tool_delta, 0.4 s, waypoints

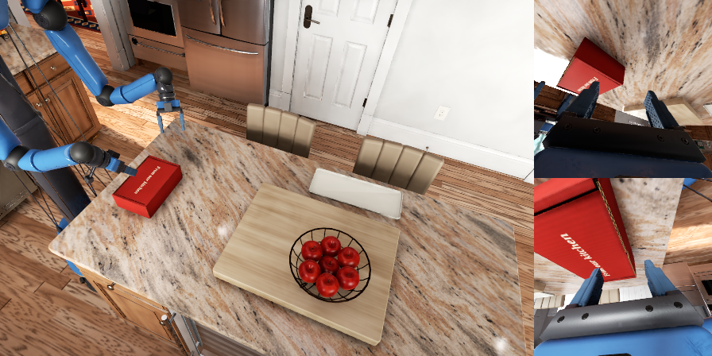R -538 992 916, 30 84 45, -87 6 48, 73. L -380 944 1117, 13 82 -56, 97 0 23, 80. Base. Camera 1123, 3 75 67, 100 -4 0

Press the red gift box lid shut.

R563485423517498532503 L499500501500500500500 B500500500
